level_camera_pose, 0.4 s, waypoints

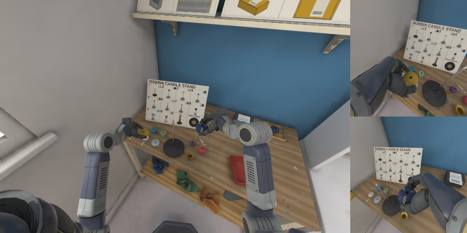R 124 449 383, -62 77 17, 27 0 96, 46, tips 15 13 124, 24 75 125, 6 74 125, -10 42 56, -22 42 51. L -162 510 405, 59 76 25, 39 0 -92, 27, tips 15 -18 125, 15 -75 125, 6 -45 63, -10 -43 56, -22 -41 51. Base. Camera 706, 0 70 71, 100 0 0
R531612346438577517527500596046t500500500i500500500m500500500r500500500l500500500 L460628351559576525539500408027t500500500i500500500m500500500r500500500l500500500 B500500500

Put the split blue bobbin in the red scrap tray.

R561630333436577496494500600032t501511499i499494499m500494498r500499500l501500500 L460628351559576525539500408012t501488498i501512498r500501500l501500500
